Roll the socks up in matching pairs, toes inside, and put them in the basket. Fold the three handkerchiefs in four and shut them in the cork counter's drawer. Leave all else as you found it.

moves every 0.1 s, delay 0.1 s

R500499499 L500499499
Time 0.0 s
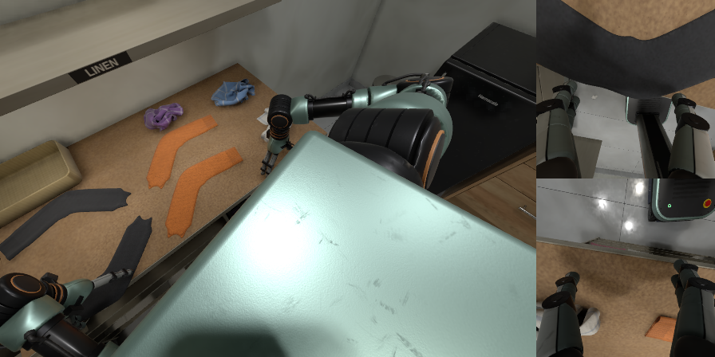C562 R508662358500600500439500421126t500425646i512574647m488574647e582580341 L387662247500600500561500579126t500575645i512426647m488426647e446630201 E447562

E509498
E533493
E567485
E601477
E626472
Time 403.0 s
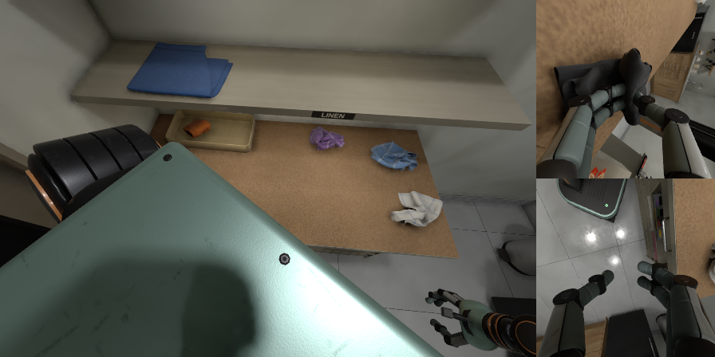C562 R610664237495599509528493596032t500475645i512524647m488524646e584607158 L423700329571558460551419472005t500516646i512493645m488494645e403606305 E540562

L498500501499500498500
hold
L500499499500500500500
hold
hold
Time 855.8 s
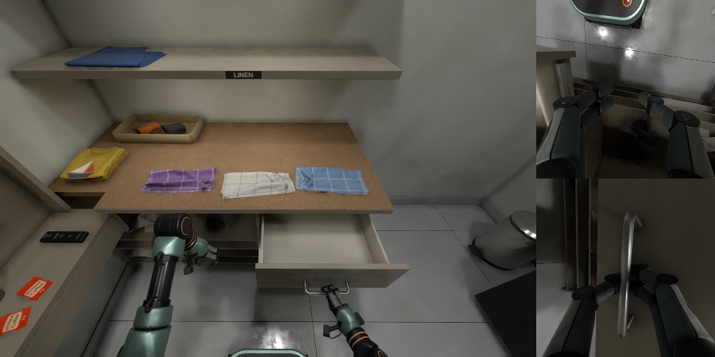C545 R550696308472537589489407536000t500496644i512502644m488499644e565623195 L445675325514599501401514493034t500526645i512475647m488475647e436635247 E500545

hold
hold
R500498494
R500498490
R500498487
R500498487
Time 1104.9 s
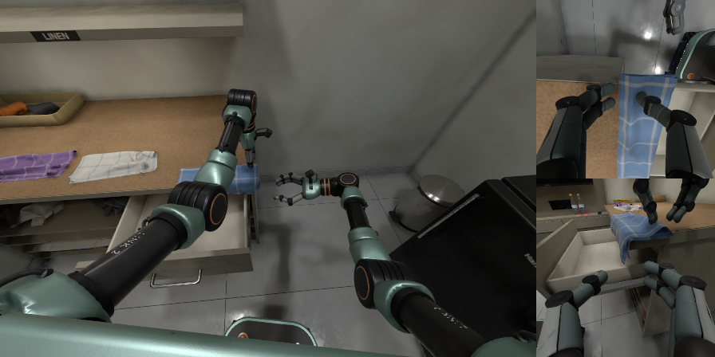C550 R509650363404524513513500599050t500466645i512533646m488533647e559620278 L483636387503600501508501400028t500523645i512478647m488478647e462593310 E505550

R499501499 L500504499
L501505499
R499500500 L500504499
R499500500 L500504498
R499500499 L500504498
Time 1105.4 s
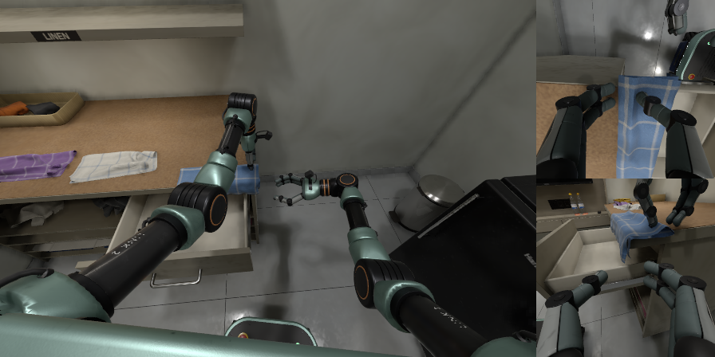C550 R508651364404524513513500599050t500466645i512533646m488533647e559620278 L483639387503600502508501400028t500523645i512478647m488478647e462593310 E505550

R499500499 L500503499
R499500499 L500502499
hold
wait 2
Lt500495500i500506500m500505500
hold
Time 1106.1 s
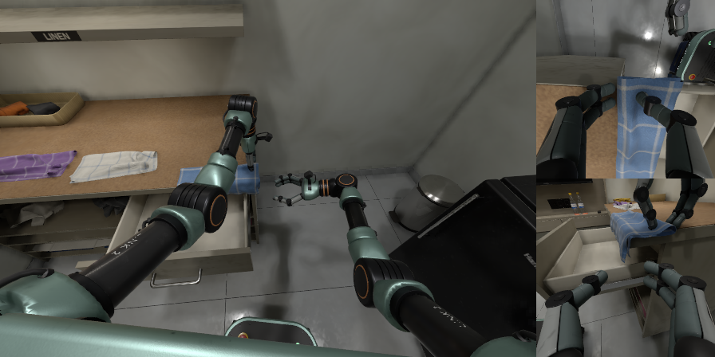C550 R508651364404524513513500599050t500466645i512533646m488533647e559620279 L483640387503600502508501400028t500523645i512478647m488478647e462593310 E505550

Lt500495500i500506500m500506500
Lt500494500i500506500m500506500
Li500506500m500506500
Lt500494500i500506500m500506500
L499501500t500493499i500506499m500506499
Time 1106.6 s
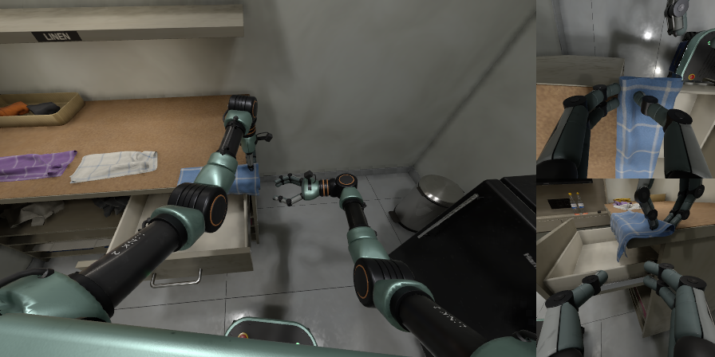C550 R508651364404524513513500599050t500466645i512533646m488533647e559620279 L483640387503600501508501400016t500519646i512486647m488485647e462593310 E505550

L499501500501500500500t500493499i500506499m500506499
Lt500492499i500506500m500506500
Lt500493499i500505500m500505500
Lt500493499i500505500m500505500
Lt500493499i500506499m500506499
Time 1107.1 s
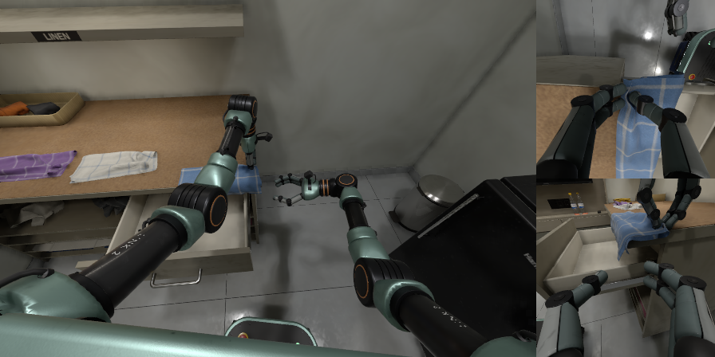C550 R508651364404524513513500599050t500466645i512533646m488533647e559620279 L483640387503600502508501400003t500513646i512494647m488493647e462593310 E505550

Lt500493499m500506499
Lt500492497i500506498m500506498
Lt500482491i500513493m500513493
Lt500473485i500520489m500520489
Lt500471483i500522488m500522488
hold
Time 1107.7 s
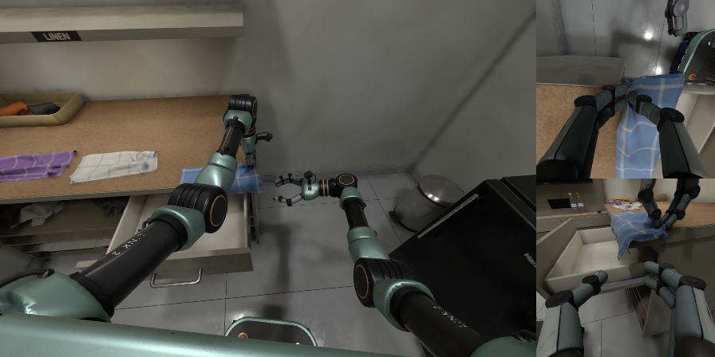C550 R508651364404524513513500599050t500466645i512533646m488533647e559620279 L483640387503600502508502400000t500512647i512495647m488495647e462593310 E505550

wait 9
L499500499
hold
L499499499
hold
hold
L499498498
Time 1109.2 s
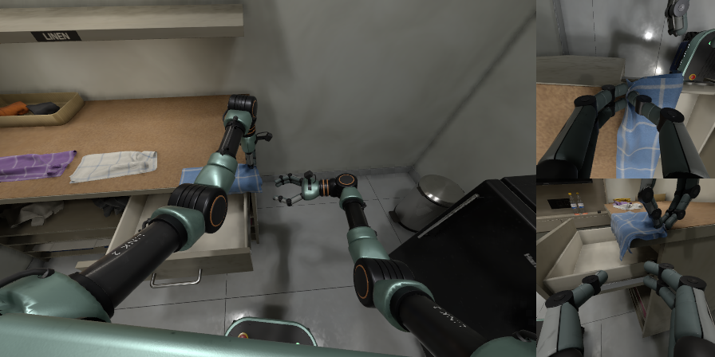C550 R508651364404524513513500599050t500466645i512533646m488533647e559620278 L483640387503600502508502400000t500512646i512495647m488495647e462594309 E505550

hold
hold
L500499499
hold
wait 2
L500496497501500498500
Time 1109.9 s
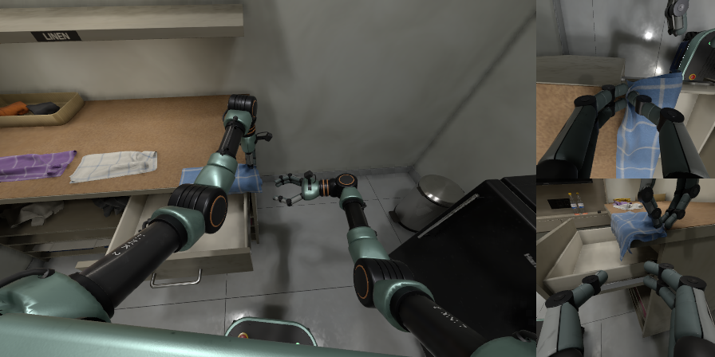C550 R508651364404524513513500599050t500466645i512533646m488533647e559620278 L483639387503600502508502400000t500512646i512495647m488495647e462594309 E505550

L501493495501500496500
L501492494501500495500
L500492495502500495500
L500492495502500496500t500472484
L500492495502500496500
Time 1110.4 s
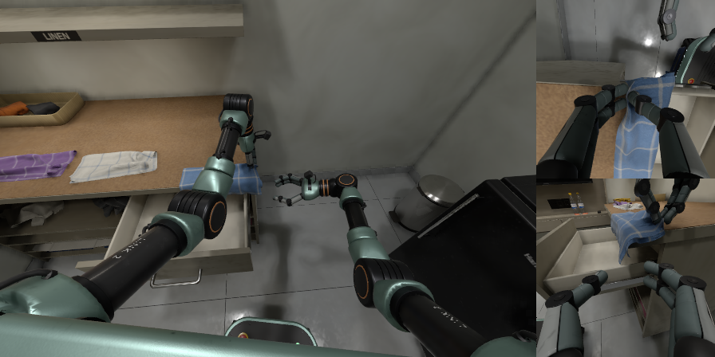C550 R508651364404524513513500599050t500466645i512533646m488533647e559620278 L483637386510599504508503400000t500511646i512495647m488495647e461597307 E505550

L501492495501500495500
L501492495501500495500
L501492493501500495500
L501493492502500495500
L502493492502500495500
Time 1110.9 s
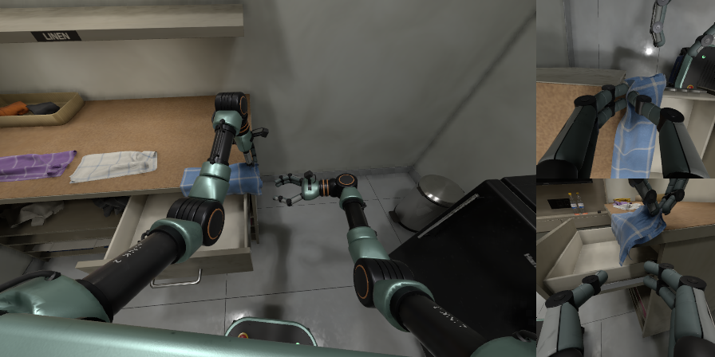C550 R508651364404524513513500599050t500466645i512533646m488533647e559620278 L484633383518598507509505401000t500512647i512495647m488495647e460601305 E505550

L502494492501499496500
L502493492501499496500
L501494492501500495500
L501493492502500495500
L501493492502500495500
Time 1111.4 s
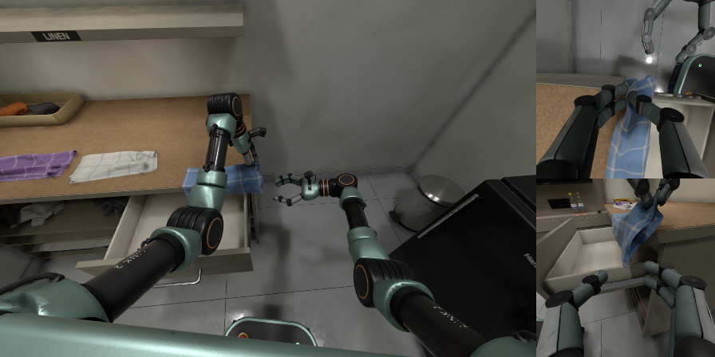C550 R508651364404524513513500599050t500466645i512533646m488533647e559620278 L485630380527596510510507401000t500512647i512495647m488495647e458606301 E505550

L502493492501500495500
L502493492501500495500
L501494492502499496500
L501494493502499496500
L501495495501500497500
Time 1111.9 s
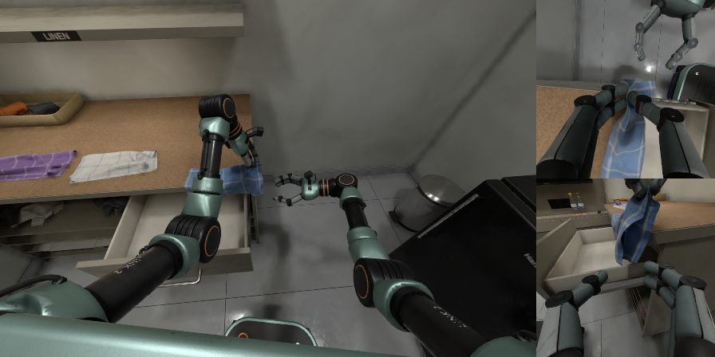C550 R508651364404524513513500599050t500466645i512533646m488533647e559620278 L486627376534593513512509401000t500511646i512495647m488495647e457609299 E505550

hold
L500499499
hold
hold
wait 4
L501498495501500497500
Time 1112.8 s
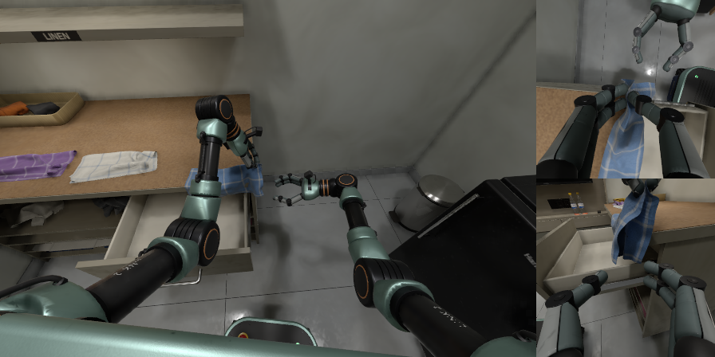C550 R508651364404524513513500599050t500466645i512533646m488533647e559620279 L487626375536592513512510401000t500511646i512495647m488495647e457610298 E505550

L501497491502499494500
L501497489502499492500
L501496489502499492500
L502496489502499492500
L502497489502500492500
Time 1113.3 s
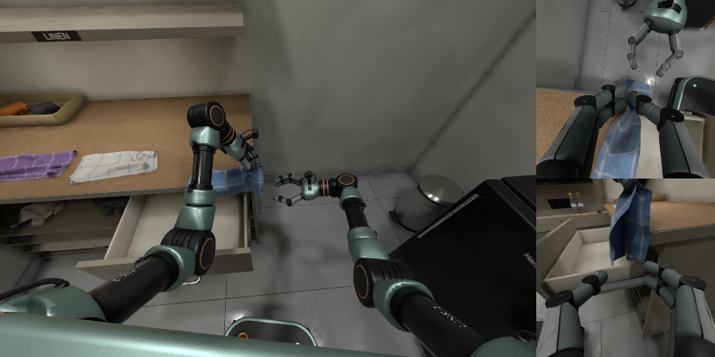C550 R508651364404524513513500599050t500466645i512533646m488533647e559620279 L488625371546587517514511402000t500511646i512495647m488495647e454614294 E505550

L501498489502500493500
L500498489501499494500
L500499490501499495500
L500500490501500495500
L500500490502500495500
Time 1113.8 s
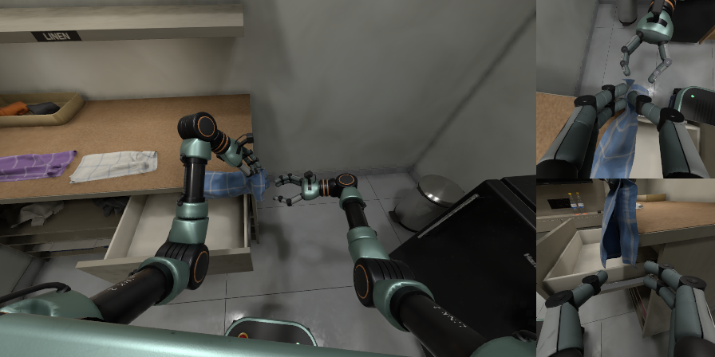C550 R508651364404524513513500599050t500466645i512533646m488533647e559620279 L488624366556580520517512402000t500511646i512495647m488495647e450620288 E505550

L499499490502499495500
L499499490501499496500
L500499491501500496500
L500500494501500497500
L500499497
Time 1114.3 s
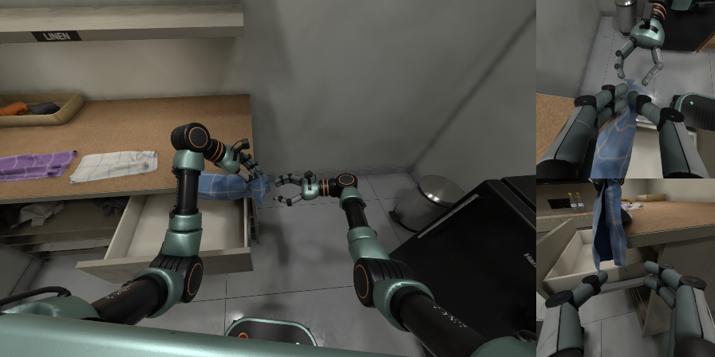C550 R508651364404524513513500599050t500466645i512533646m488533647e559620279 L488624362561576522519513403000t500511646i512495647m488495647e447623283 E505550

hold
hold
hold
hold
hold
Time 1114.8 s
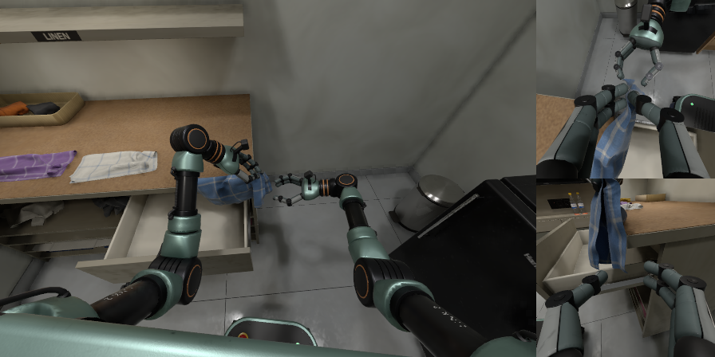C550 R508651364404524513513500599050t500466645i512533646m488533647e559620279 L488624362562575522519513403000t500511646i512495647m488495647e446624282 E505550

hold
hold
hold
hold
hold
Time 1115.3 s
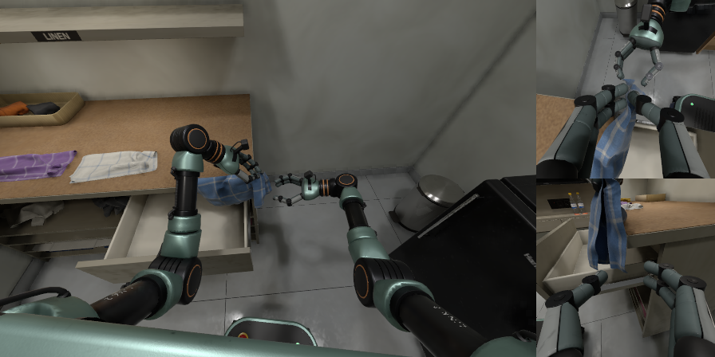C550 R508651364404524513513500599050t500466645i512533646m488533647e559620279 L488624362562575522519513403000t500511646i512495647m488495647e446624282 E505550

hold
hold
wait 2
L498502501499500503500
L497504503499500506500
L497505504499501507500
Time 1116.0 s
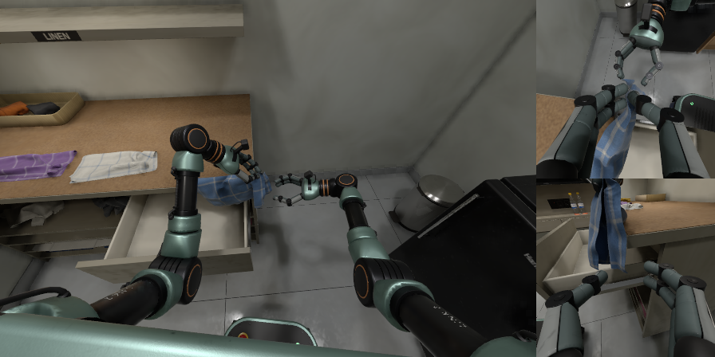C550 R508651364404524513513500599050t500466645i512533646m488533647e559620279 L488625362560577522518513403000t500511646i512495647m488495647e448623284 E505550

L497505503499501507500
L497505503498501507500
L497505503498500507500
L496505503499500508500
L497505503499500507500
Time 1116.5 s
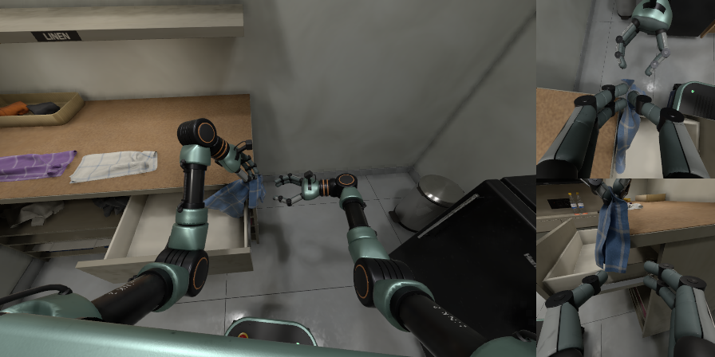C550 R508651364404524513513500599050t500466645i512533646m488533647e559620279 L486628364551584519516512402000t500512647i512495647m488495647e451621286 E505550

L498504503498501507500
L498503504498501506500
L498503505499501506500
L498504504499500506500
L498504504498500506500
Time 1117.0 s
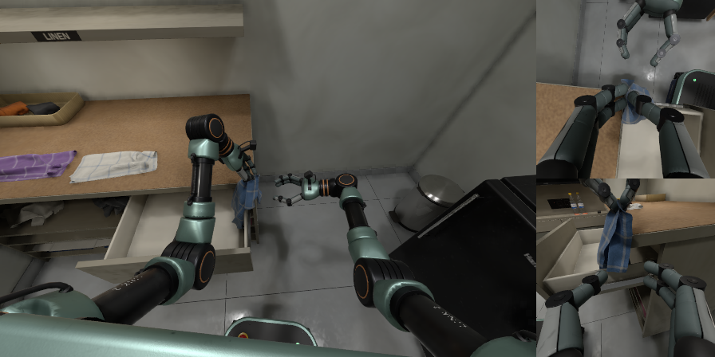C550 R508651364404524513513500599050t500466645i512533646m488533647e559620279 L484631366541590516513511402000t500512647i512495647m488495647e454618289 E505550

L498504505498501505500
L498504505498501505500
L498504505499500506500
L498504505499500506500
L498503505499500506500
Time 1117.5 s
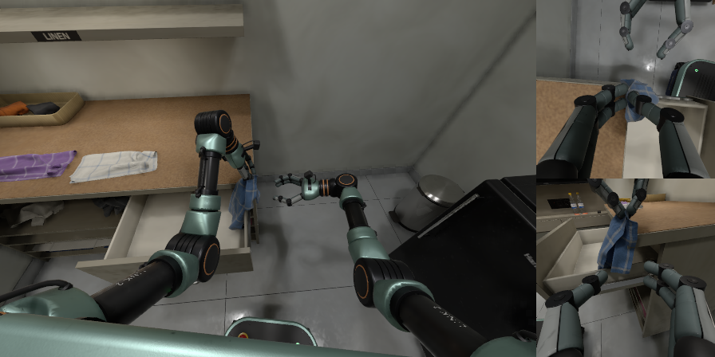C550 R508651364404524513513500599050t500466645i512533646m488533647e559620278 L483634370530595512511509401000t500512647i512495647m488495647e458615292 E505550

L498503505498500505500
L499504506497501505500
L500503506497501505500
L500502506498501506500
L500503506498500505500
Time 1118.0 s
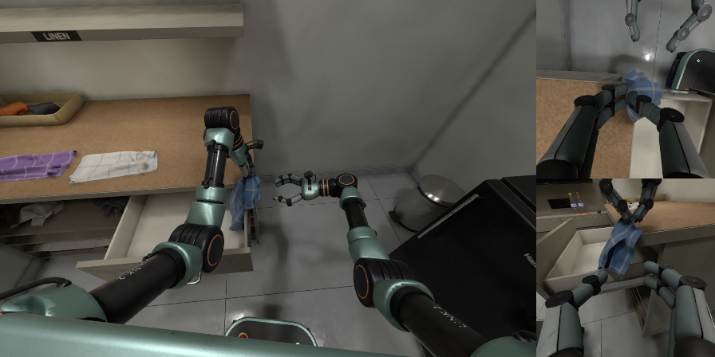C550 R508651364404524513513500599050t500466645i512533646m488533647e559620279 L482636373522597508509506401000t500512647i512495647m488495647e459611296 E505550

L500503507497500505500
L499503507497500505500
L500503507498501505500
L501502505499500504500
L502500504499500502500
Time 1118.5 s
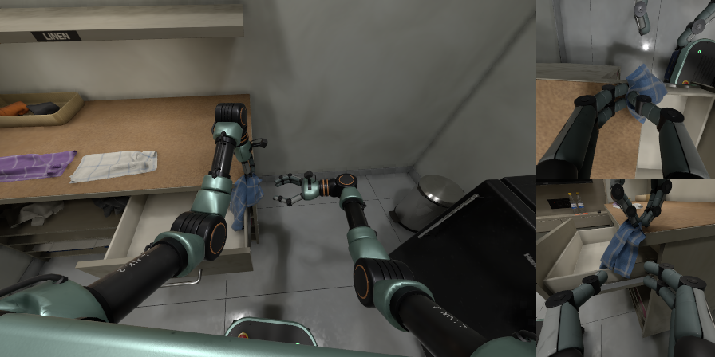C550 R508651364404524513513500599050t500466645i512533646m488533647e559620278 L482638376513599503508502400000t500512647i512495647m488495647e461606300 E505550

L503499504499500502500
L503499504
L504499504500500501500
L503500504500500502500
L503500504
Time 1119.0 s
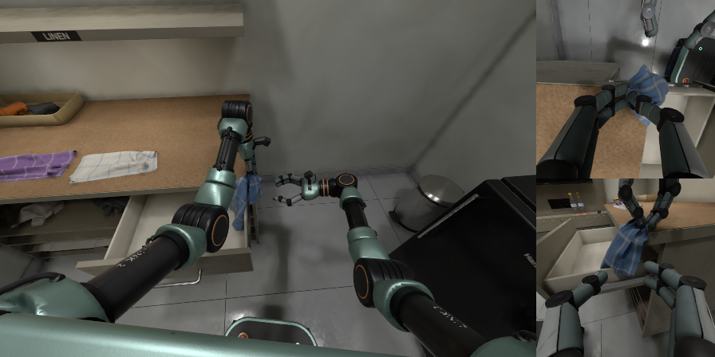C550 R508651364404524513513500599050t500466645i512533646m488533647e559620278 L484639379509600501508501400000t500512647i512495647m488496647e463602304 E505550

L503500504499500502500
hold
hold
hold
hold
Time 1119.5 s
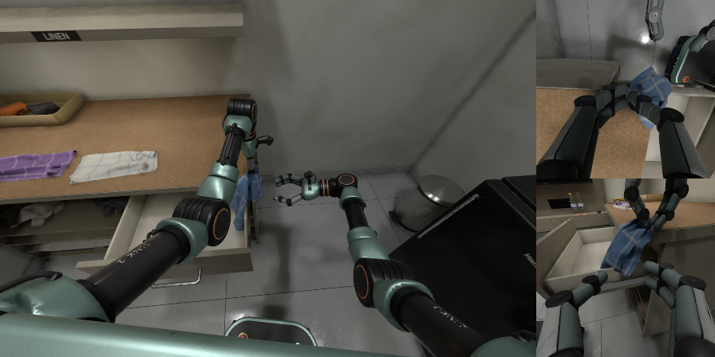C550 R508651364404524513513500599050t500466645i512533646m488533647e559620278 L485639381507600500508500400000t500512647i512495647m488496647e463599305 E505550

hold
hold
hold
hold
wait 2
R497500500496500500500t500495500i500504500m500504500
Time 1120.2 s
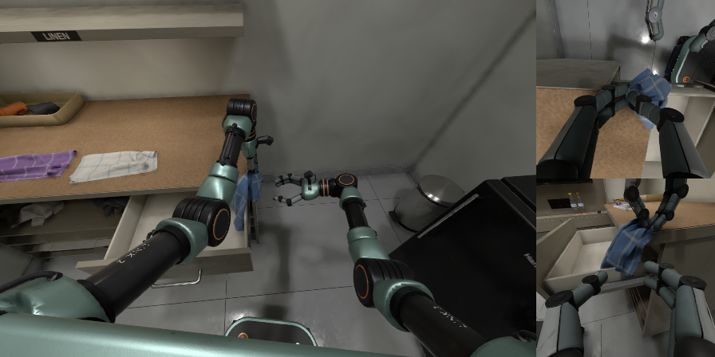C550 R508651364404524513513500599050t500466645i512533646m488533647e559620278 L485639381507600500508500400000t500512647i512495647m488496647e463600305 E505550

R495501501492500501500t500487500i500513500m500513500
R493502502490500501500
R494502502490501501500
R494501502490501501500
R494501501490501501500
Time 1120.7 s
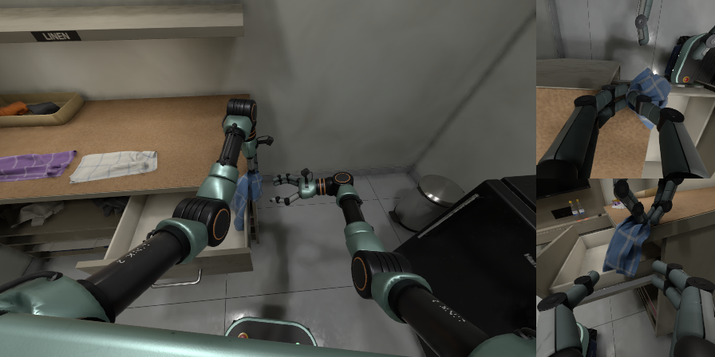C550 R506653365404524510514515598074t500454645i512545646m488545647e558617282 L485639381507600500508500400000t500512647i512495647m488496647e463600305 E505550

R493502501490501501500
R493502502490501500500
R492501501493500500500
R491501499496500500500
R491502498498500500500
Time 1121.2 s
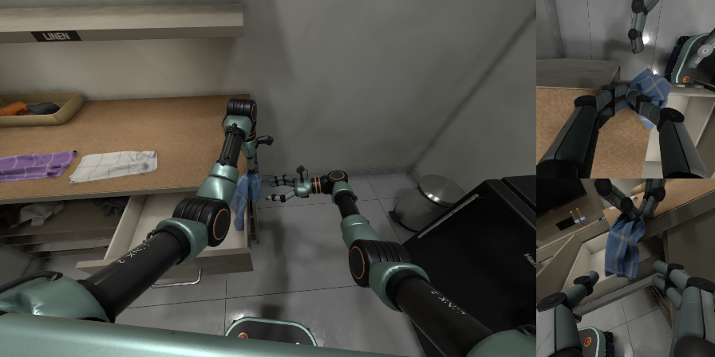C550 R502654366403524507514530594075t500453645i512546646m488546647e557613286 L485639381507600500508500400000t500512647i512495647m488496647e463600305 E505550

R491502498498500500500
R491501498498500500500
R491501498497500500500
R491501499
R491501499498500500500
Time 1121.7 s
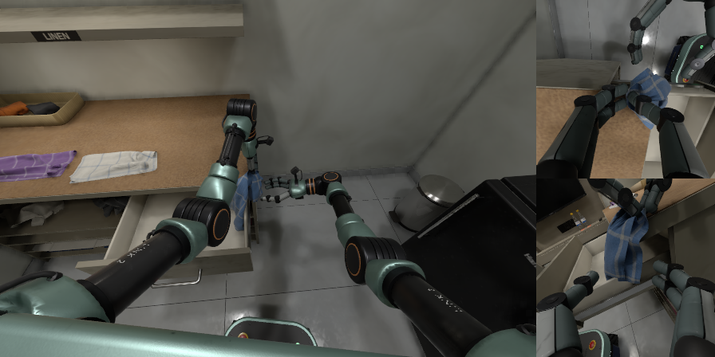C550 R497655366403525506514535593075t500453645i512546646m488546647e554612288 L485639381507600500508500400000t500512647i512495647m488496647e463600305 E505550

R492501498
R494499497
R494499496
R494499496
R494499496
